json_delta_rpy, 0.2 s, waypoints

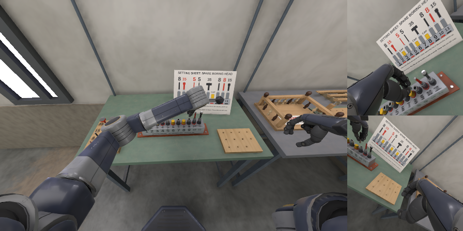R 348 -443 257, 0 1 -100, 100 0 0, 36, tips 15 21 125, 24 72 126, 7 72 125, -10 40 66, -21 40 59. L 565 -93 169, 6 1 -100, -100 -4 -6, 1, tips 15 -38 124, 24 -54 125, 7 -54 125, -10 -42 59, -22 -40 53. Base. Head 0 46. Camera 114 -2 615, 70 0 -72, 0 -100 0

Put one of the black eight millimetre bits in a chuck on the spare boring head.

{"right": {"position": {"x": 0.0, "y": -0.4, "z": -0.2}, "grip": 0.37, "thumb": {"thumb_x": 0.2, "thumb_y": 0.1, "thumb_z": 0.0}, "middle": {"middle_x": 0.0, "middle_y": 0.2, "middle_z": 0.1}, "ring": {"ring_x": 0.0, "ring_y": -0.1, "ring_z": 0.0}, "little": {"little_x": 0.2, "little_y": 0.0, "little_z": 0.1}}, "left": {"position": {"x": -0.1, "y": 0.0, "z": 0.1}, "grip": 0.00, "thumb": {"thumb_x": 0.0, "thumb_y": -4.2, "thumb_z": -1.3}, "index": {"index_x": -0.8, "index_y": 2.9, "index_z": -1.0}, "middle": {"middle_x": 0.1, "middle_y": 1.7, "middle_z": -0.9}, "ring": {"ring_x": -0.1, "ring_y": 0.1, "ring_z": 0.2}, "little": {"little_x": 0.3, "little_y": 0.2, "little_z": 0.3}}}
